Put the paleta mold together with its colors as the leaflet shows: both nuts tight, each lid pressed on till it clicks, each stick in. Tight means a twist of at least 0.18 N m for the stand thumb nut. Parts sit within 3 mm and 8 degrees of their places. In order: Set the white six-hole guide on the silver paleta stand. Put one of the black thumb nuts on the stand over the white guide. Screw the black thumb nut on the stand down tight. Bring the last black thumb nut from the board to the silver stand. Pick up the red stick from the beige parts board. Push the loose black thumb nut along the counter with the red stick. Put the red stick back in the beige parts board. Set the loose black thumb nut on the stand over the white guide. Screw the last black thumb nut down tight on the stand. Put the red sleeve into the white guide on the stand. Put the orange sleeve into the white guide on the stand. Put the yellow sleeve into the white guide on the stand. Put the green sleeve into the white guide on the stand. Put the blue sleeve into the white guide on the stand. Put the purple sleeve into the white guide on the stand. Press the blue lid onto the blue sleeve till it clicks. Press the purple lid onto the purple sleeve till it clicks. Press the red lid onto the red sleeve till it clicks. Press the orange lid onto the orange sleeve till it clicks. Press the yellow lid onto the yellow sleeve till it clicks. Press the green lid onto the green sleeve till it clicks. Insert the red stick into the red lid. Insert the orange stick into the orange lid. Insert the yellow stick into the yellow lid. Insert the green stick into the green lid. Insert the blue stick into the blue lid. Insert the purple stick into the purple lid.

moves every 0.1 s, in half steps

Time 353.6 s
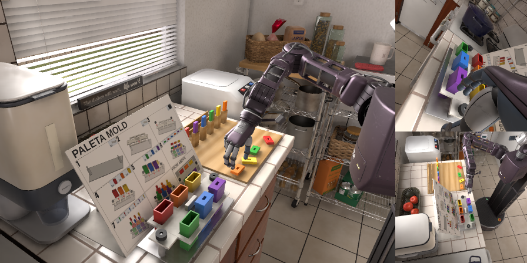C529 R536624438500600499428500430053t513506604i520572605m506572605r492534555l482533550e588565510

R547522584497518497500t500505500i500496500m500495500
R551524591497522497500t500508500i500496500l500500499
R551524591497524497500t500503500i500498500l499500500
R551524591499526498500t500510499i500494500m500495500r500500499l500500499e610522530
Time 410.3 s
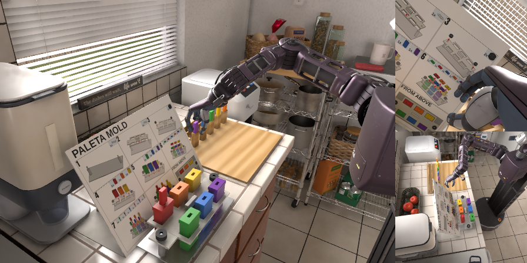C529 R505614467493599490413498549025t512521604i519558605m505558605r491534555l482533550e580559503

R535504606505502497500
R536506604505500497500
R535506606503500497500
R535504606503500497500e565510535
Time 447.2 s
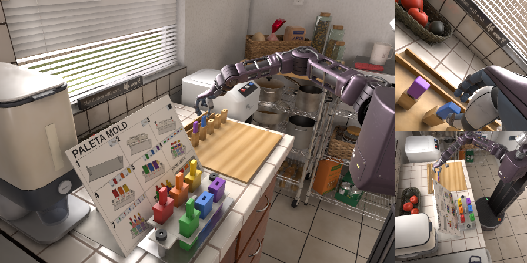C529 R512629523500600499416500554026t512520605i520559605m505559605r492534555l482533550e598569515

R502528499
R501512496
hold
hold
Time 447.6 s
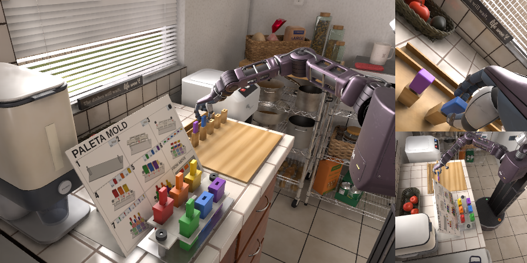C529 R512633523500600500416500554026t512520605i520559605m505559605r492534555l482533550e597570515

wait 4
R501496496
hold
hold
hold
R500500498500494498500t500506500i500495500m500495500
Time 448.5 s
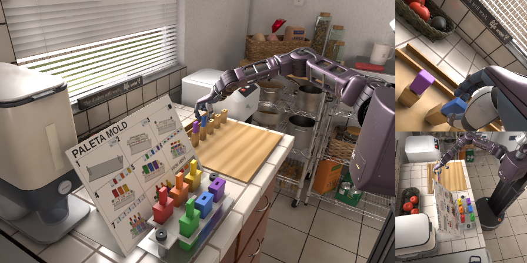C529 R512633523500600500415500553026t512520605i520559605m505559605r492534555l482533550e597570515

R500500498500490498500
Ri500495500m500495500
R503498497t500505500i500495500m500495500
Rt500504500i500495500m500495500
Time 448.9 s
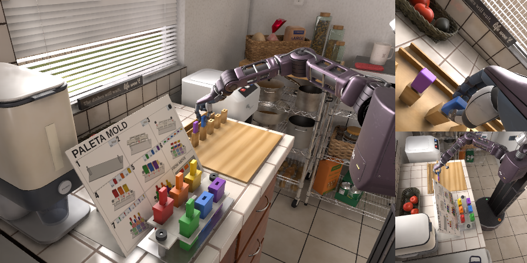C529 R512633523501600500413501550012t512527605i520552605m505552605r492534555l482533550e597570515

R503494497t500505500i500495500m500495500
R502476499t500501500i500494500m500495500
R500452498t501505498i499498499m500498499
R501426496t501512496i499496498m500496498r500500499l500501499
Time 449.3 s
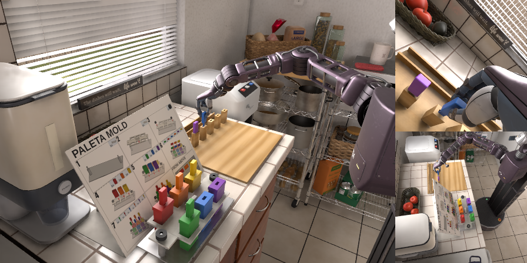C529 R512626523501600500413501550009t512527605i520549606m505549606r492534555l482533550e598568515

R501412494t502519493i499495497m500495496r500500498l501500498
R501422478500498500500i499493497m499493496l501500498
R501442457i498491497m499492496r500500498l501500498
R500462426r500500498l500500498e494474492
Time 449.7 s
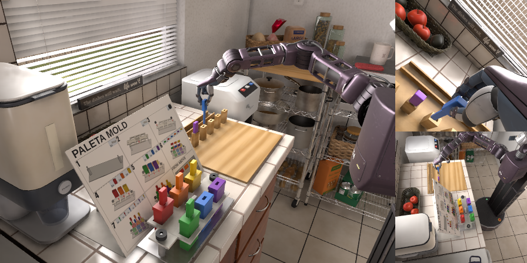C529 R512612518500600500413501549007t512530604i520550605m505550605r492534553l483533547e599563515

R500476401r500500498l500500498e486474488
R499484388r500500498l500500498e476472482
R500486386
R500486386r500500498l500501498
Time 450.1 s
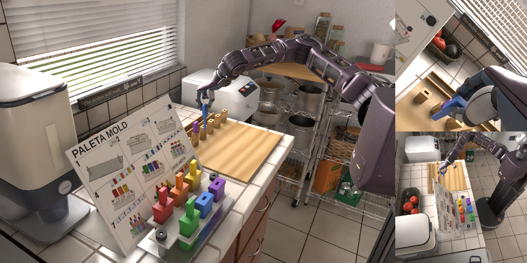C529 R511609495500600500413500549007t512530604i519549605m505549605r492534550l482533545e595557512

R500486386500498500500
R500486386r500500498e457476465
R500486386e454462453
R500486385e454454445
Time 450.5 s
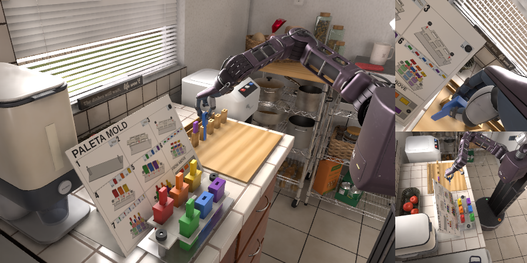C529 R511606473500600500413500549007t512530604i519549605m505549605r492534548l482534544e586552504

R500486385500498502500r500501499l500501499e454448435
R500486386e456452429
R500486386e458452419
R500486386e462456414
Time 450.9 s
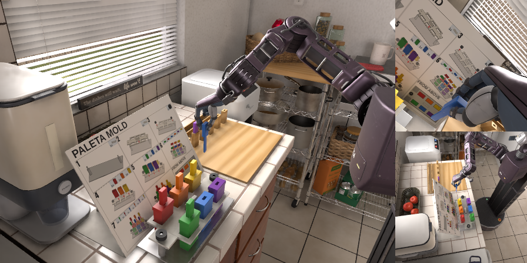C529 R510604450499600500412499548007t512530604i519549605m505549605r492535548l482535543e576542489

R500486386r499501499e465462411
R500486386e470462404
R502488387e474472405
R502490385500498500500e474486407
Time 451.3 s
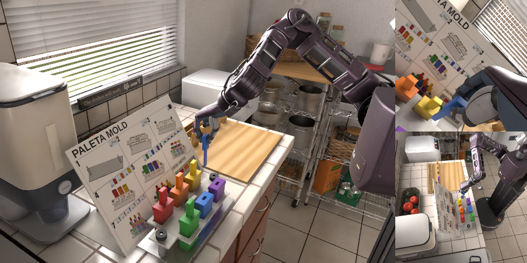C529 R510601426499600500412499548007t512530604i519549605m505549605r491536547l482535543e569534469

R501494389e474500413
R499506397e469518426
R500518409e462544445
R501528440e464552470
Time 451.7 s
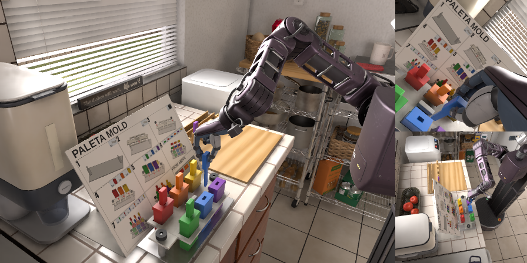C529 R510603406500600500412500547007t512530604i519549605m505549605r491536547l482535543e563538454

R500528469e475546492
R500518490e485528500
hold
hold
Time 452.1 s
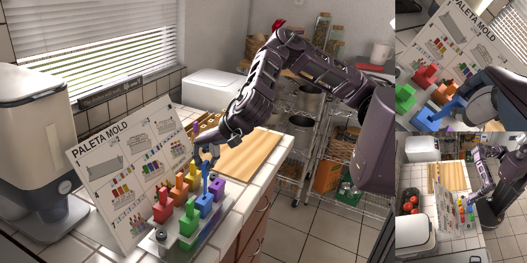C529 R509606404499600500412499547007t512530604i519549605m505549605r491536547l482535543e559544452

R502500499
hold
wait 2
R502500500
hold
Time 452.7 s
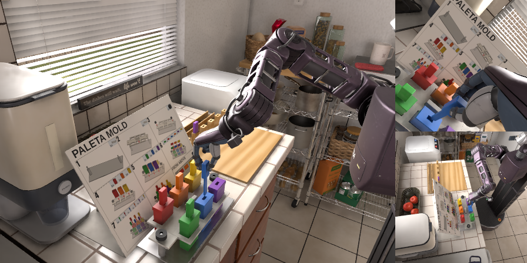C529 R509607405499600500412499547007t512530604i519549605m505549605r491536547l482535543e559544453

Rt501515495
hold
hold
R503502497499500504500
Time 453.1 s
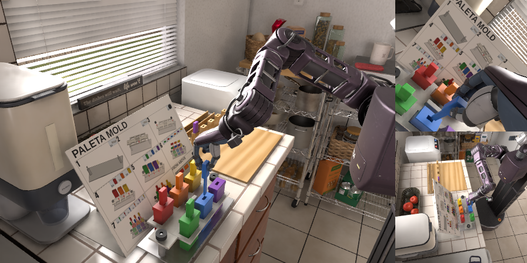C529 R509607405499600500412499547007t512529604i519549605m505549605r491536547l482535543e559544453

R503504495e497508503
R503504497499500504500e496510501
R500506498
R500508498
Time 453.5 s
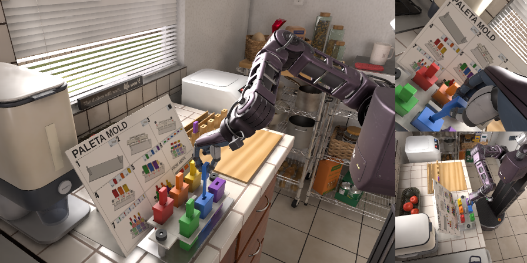C529 R509608404497600499412498547007t512529604i519549605m505549605r491536547l482535543e559546453

R502512499
R502514499
R502512499
R502508499
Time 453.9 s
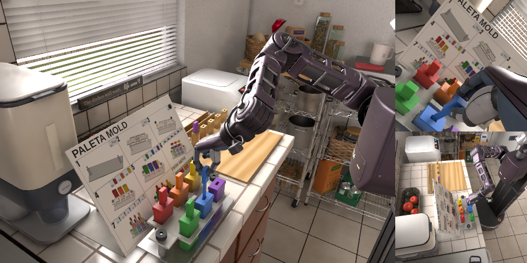C529 R510611404497600499412498547007t512529604i519549605m505549605r491536547l482535543e558547453

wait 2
R500498498
hold
R500506498
R502522499
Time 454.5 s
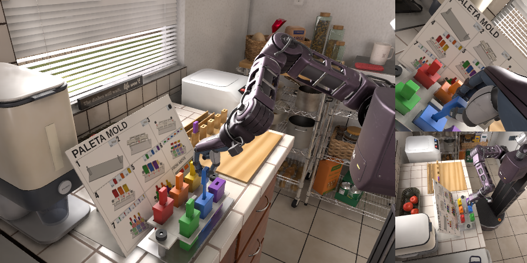C529 R509612404497600499412498547007t512529604i519549605m505549605r491536547l482535543e558548453

R502538499e487532501
R502546499e485540502
R500546500
R500538498
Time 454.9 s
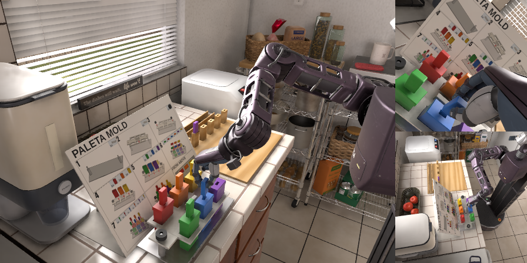C529 R509621404497600499412498547007t512529604i519549605m505549605r491536547l482535543e555554453

R502526499
R502516499
Rt501508498i500496499m500496499
Rt501500500i500500501m500499500
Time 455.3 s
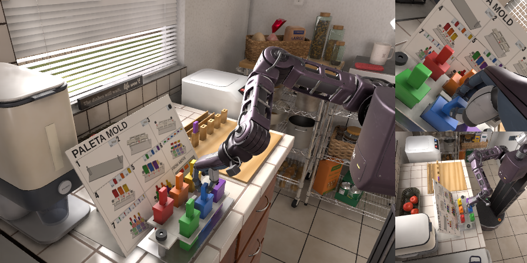C529 R510624404497600499412498547008t512529605i520549606m505550605r491536547l482535543e554557453

Rt500498500i500502500m500502500
Rt500496500i500504500m500504500
Rt500493500i500508499m500508500r500500501l500500501
Rm500506500r501497503l501498502
